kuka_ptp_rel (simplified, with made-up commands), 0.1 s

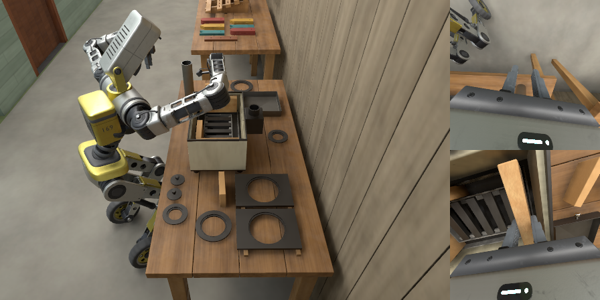R joints 115 29 -104 92 -69 86 94, 463 -101 197, 2 3 -100, 56 83 4, 25. L joints 110 87 -89 115 -80 109 -14, 330 400 202, 0 0 -100, 70 72 0, 29. Torso joints 228. Base. Camera -246 -1197 1065, 41 61 -68, 82 -57 -1

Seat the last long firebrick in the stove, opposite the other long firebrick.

R: PTP_REL {A1 -0.27, A2 -0.20, A3 -0.12, A4 -0.09, A5 -0.22, A6 -0.29, A7 0.08}
R: GRIP(0.2)
L: PTP_REL {A1 0.01, A2 0.05, A3 0.01, A4 0.04, A5 0.00, A6 0.00, A7 -0.01}
